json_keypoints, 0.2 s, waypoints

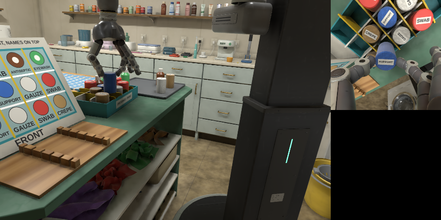R 189 542 954, 0 0 -100, 34 -94 0, 42, tips 0 -34 175, 30 98 175, 0 32 177, -30 103 173. Base. Camera -705 506 1109, 93 -19 -33, -19 -98 5
{"arm": {"points": [189.5, 541.8, 1074.0, 178.5, 570.7, 954.0, 199.7, 512.3, 954.1], "thumb": [0.0, -33.7, 175.2], "index": [30.3, 98.2, 175.3], "middle": [0.0, 31.7, 177.4], "ring": [-30.3, 102.5, 173.3]}, "base": [0.0, 0.0, 0.000]}

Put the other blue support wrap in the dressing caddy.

{"arm": {"points": [189.5, 541.9, 1045.8, 181.1, 564.1, 925.8, 197.2, 519.5, 925.8], "thumb": [0.0, -8.8, 167.2], "index": [30.3, 97.8, 175.4], "middle": [0.0, -5.4, 163.3], "ring": [-30.3, 102.2, 173.5]}}
